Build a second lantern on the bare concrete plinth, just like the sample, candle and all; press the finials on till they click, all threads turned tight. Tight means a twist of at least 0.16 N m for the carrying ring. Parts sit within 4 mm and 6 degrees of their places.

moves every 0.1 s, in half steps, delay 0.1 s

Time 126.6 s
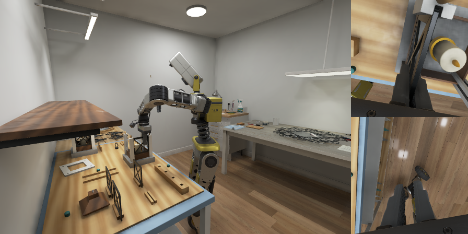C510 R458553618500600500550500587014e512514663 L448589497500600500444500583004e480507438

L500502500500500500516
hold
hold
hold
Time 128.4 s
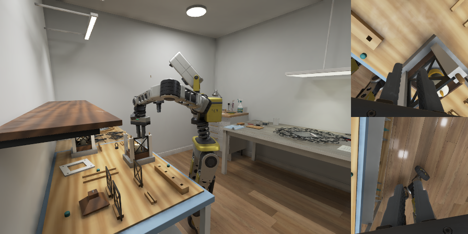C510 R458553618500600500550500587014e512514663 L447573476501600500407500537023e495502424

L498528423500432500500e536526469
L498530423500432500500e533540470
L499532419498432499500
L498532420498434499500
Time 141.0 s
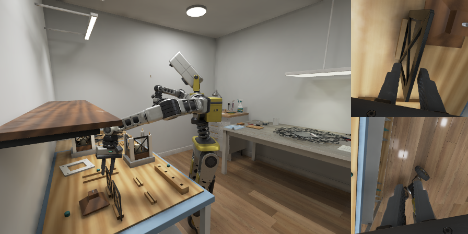C510 R458553618500600500550500587014e512514663 L417601424488599492418486444026e491524423

L503522502511500486500
L502510501
hold
hold
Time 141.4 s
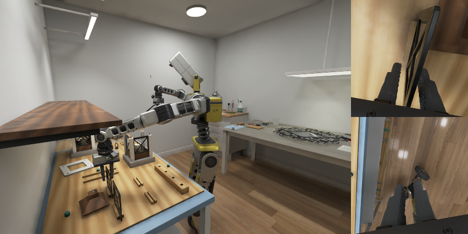C510 R458553618500600500550500587014e512514663 L417607424500600500417500444026e485529428

L500500497500500500474
hold
hold
hold
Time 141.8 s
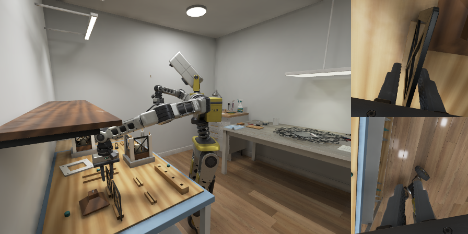C510 R458553618500600500550500587014e512514663 L417607424500600500417500444026e485529428

hold
hold
hold
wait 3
L500484500
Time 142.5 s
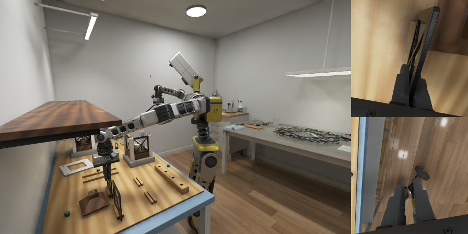C510 R458553618500600500550500587014e512514663 L417607424500600500417500444004e485529428

L504468505
L515466529504500495500e507470490
L532472560507500488500
L546482582511500483500
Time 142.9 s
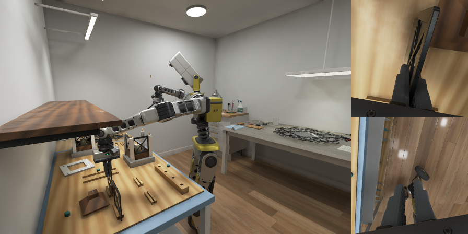C510 R458553618500600500550500587014e512514663 L418602427501600501417502444004e487525427

L555492597512500481500
L553486598515502481500
L548470592515502481500
L541450579512500484500
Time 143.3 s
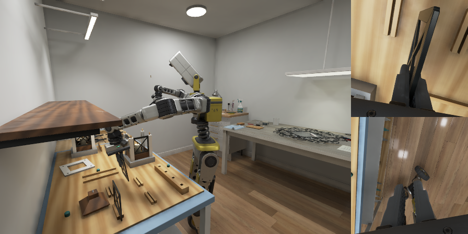C510 R458553618500600500550500587014e512514664 L429598446514599509418517445004e488522425

L534432568508500486500
L526412555507500488500
L519400547507500490500e501458506
L517396543507498490500
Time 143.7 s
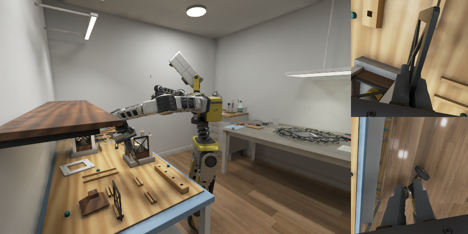C510 R458553618500600500550500587014e512514664 L437584461524596516420529447004e489517425

L516398545506500489500
L510410556508500489500
L504426568510500487500
L498448582509500484500
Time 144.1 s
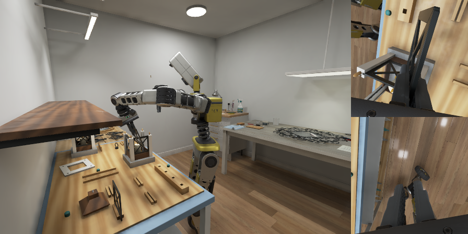C510 R458553618500600500550500587014e512514663 L440562472531593521423537448004e488508428

L494466594512500481500
L489482607515500481500e450500565
L484492614515500481500
L485498609513498482500
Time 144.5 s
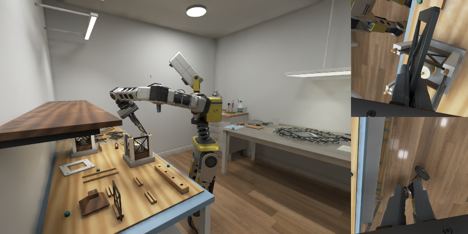C510 R458553618500600500550500587014e512514663 L439554492543586529429552452004e478507440

L486500598511498486500
L490508570507500490500
L495518544505500494500
L497522520
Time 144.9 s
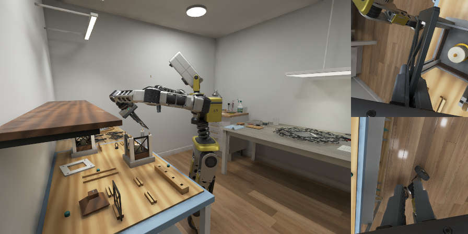C510 R458553618500600500550500587014e512514663 L436554513552578535436563456004e469511456

L499520504
L500514500
hold
hold
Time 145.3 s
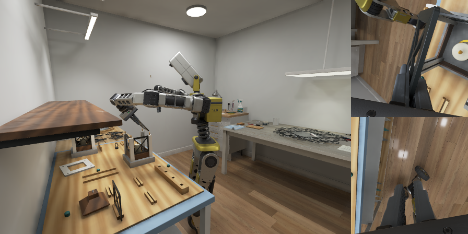C510 R458553618500600500550500587014e512514663 L436558515553577536437564457004e468513457

hold
L498506499
L497514498
L498522499
L500524500
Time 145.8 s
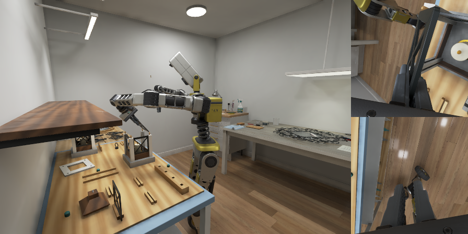C510 R458553618500600500550500587014e512514663 L436560515553577536436564457004e468514457

L500520500
L500514500
L502506501496500505500
L506500502493500512500
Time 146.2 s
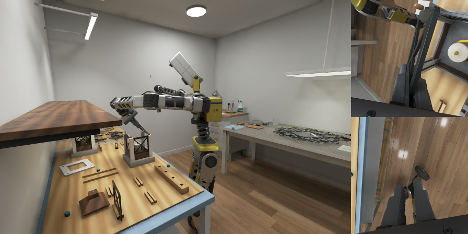C510 R458553618500600500550500587014e512514663 L436564515553577536436564457004e468516457

L509498504486500522500
L511496508480500530500e515450484
L514496511475500539500
L519498512473500542500
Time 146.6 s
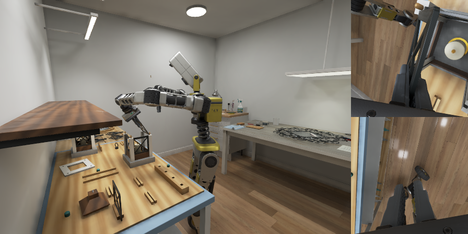C510 R458553618500600500550500587014e512514663 L437563516541587528428549451004e470509454

L519500512473500542500
L517504511473500539500
L514506511477500533500
L511502508485500524500
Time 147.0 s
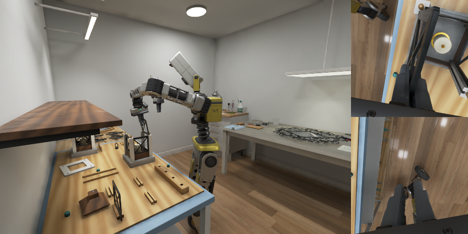C510 R458553618500600500550500587014e512514663 L441562519511599508418514445004e473497455

L506500505493500512500
hold
hold
L500514500500500500500
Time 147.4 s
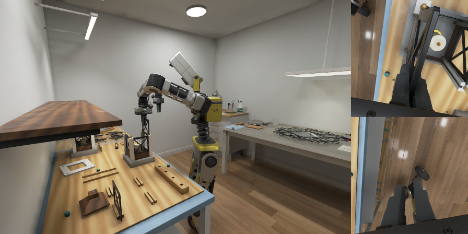C510 R458553618500600500550500587014e512514663 L443563520500600501417500444004e474493456

L500530500
L500552500
L500568500
L500574500e486530509
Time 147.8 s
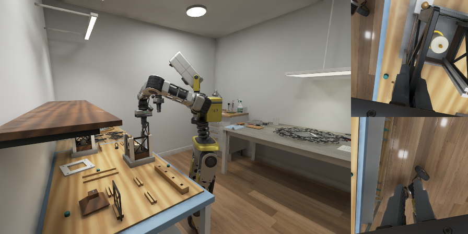C510 R458553618500600500550500587014e512514663 L443569520500600501417500444004e473496457

L500570500e486526515
L500558500e490524507
L498542499
L500530497
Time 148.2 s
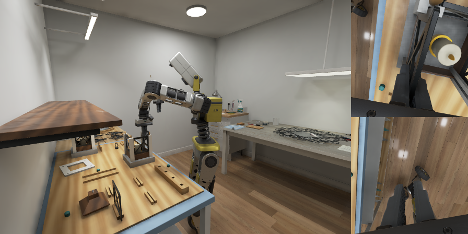C510 R458553618500600500550500587014e512514663 L443584520500600501417500444004e470502459

L500520500
hold
L500502500
hold
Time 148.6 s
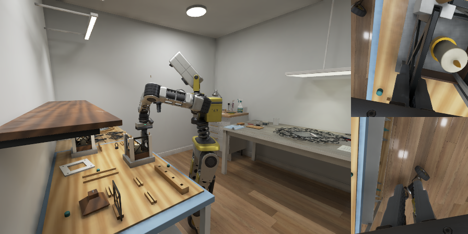C510 R458553618500600500550500587014e512514663 L443589520500600501417500444004e469504459

hold
hold
L500502500500500500516
hold
L500500500
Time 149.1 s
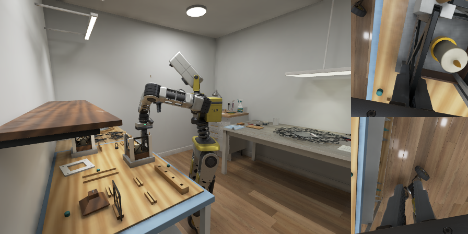C510 R458553618500600500550500587014e512514663 L443589520500600501417500444015e469505459

hold
hold
hold
L500484500
L500464500
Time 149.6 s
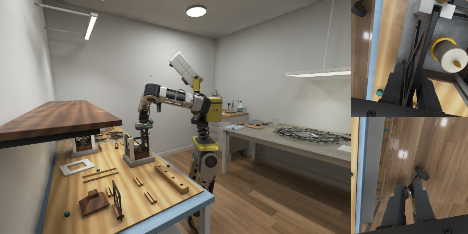C510 R458553618500600500550500587014e512514663 L443589520500600501417500444020e469505459

L500442500
L500426497
L500432480499500502500
L500450457498500503500
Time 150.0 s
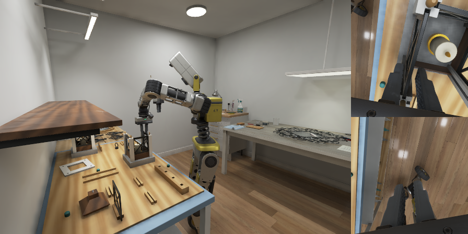C510 R458553618500600500550500587014e512514663 L443577520500600501417500444020e472499457

L498472423496500505500
L497490395494500508503e546486427
L497500382494500508500
L498500380494500508500
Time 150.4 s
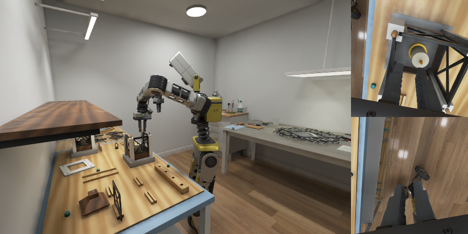C510 R458553618500600500550500587014e512514663 L442570504495600498417495444022e479495445

L498500380492500507500
L497500382492500507500
L497500382493500510500e567512438
L497500382493500510503e568524441
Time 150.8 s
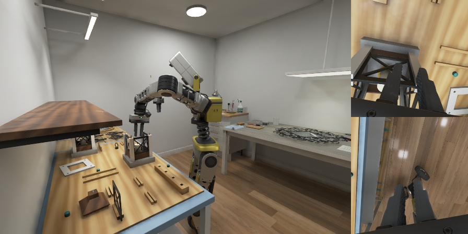C510 R458553618500600500550500587014e512514664 L442570478489599494418488444023e492497428

L497500385494500508500e566542442
L498504383494500508500e566550450
L498510383492500507500
L497514385491500508500
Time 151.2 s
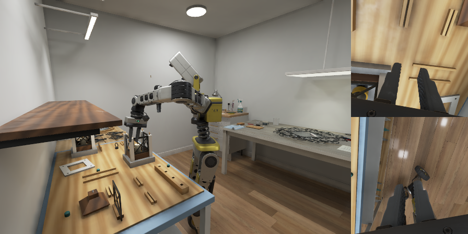C510 R458553618500600500550500587014e512514664 L441570452483598489419480445026e508505415

L496522386493500510500
L496530389494500508500
L498536390494498508500
L498540390494498508500
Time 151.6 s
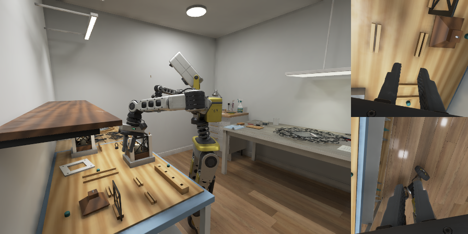C510 R458553618500600500550500587014e512514663 L440575427477596485420472447026e520514409

L498542393494500508500
L498540400494500508500
L497534418495500506500
L496528436496500505500
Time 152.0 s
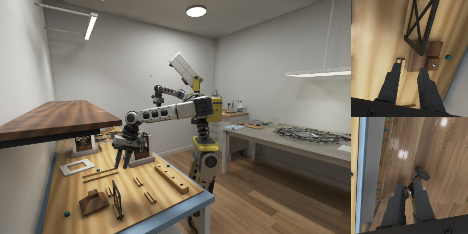C510 R458553618500600500550500587014e512514663 L440584403471594481422466448026e526519407

L496522462498500503500
L495516484
L496508495
hold
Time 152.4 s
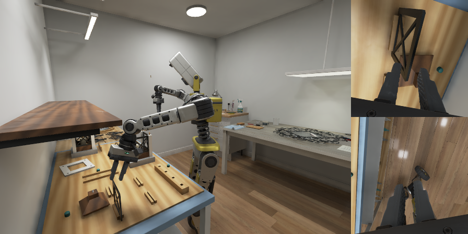C510 R458553618500600500550500587014e512514663 L439589394469593479423463448026e526520407

hold
L496512499502500497500
L494526495507500490500
L494542495513500480500
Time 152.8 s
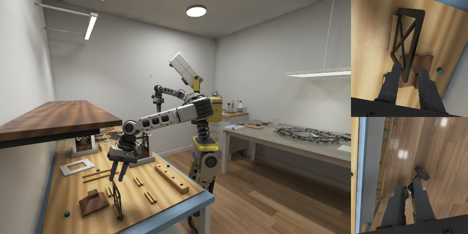C510 R458553618500600500550500587014e512514663 L439591394470593480423464448026e525520408

L495550496518500473500
L498552499520500470500
L502548501519500472500
L503536502514500478500
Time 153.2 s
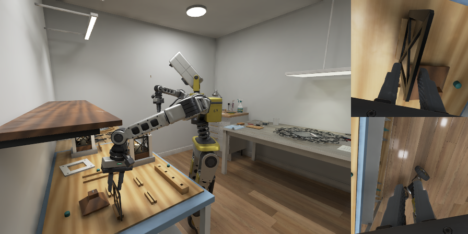C510 R458553618500600500550500587014e512514663 L438601393488599492418486445026e510521412

L502524501511500486500
hold
L500502500
hold
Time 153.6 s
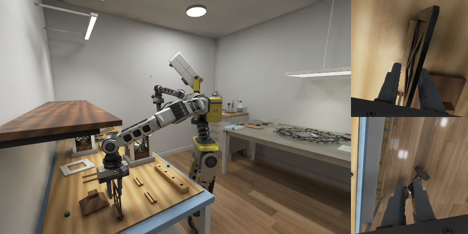C510 R458553618500600500550500587014e512514663 L438607393500600501417500444026e501525416

L500500500498500499474
hold
hold
hold
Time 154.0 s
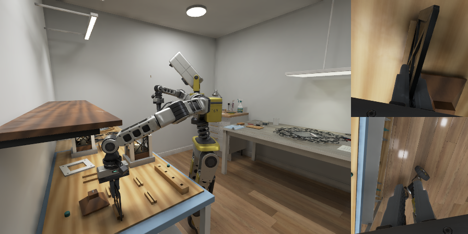C510 R458553618500600500550500587014e512514663 L438607393500600500417500444004e501525416

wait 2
L501486498
L502470504500498500500
L509460527501490506500
L522460554502482511500
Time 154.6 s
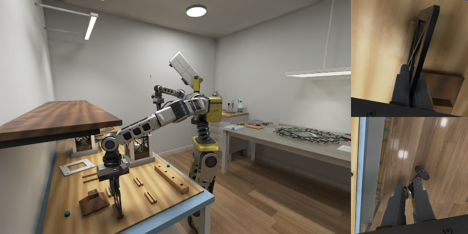C510 R458553618500600500550500587014e512514663 L438603393500600500417500444004e502523415

L532466577505474516500
L534472594507470520500
L530466603510468520500
L522454607512466517500
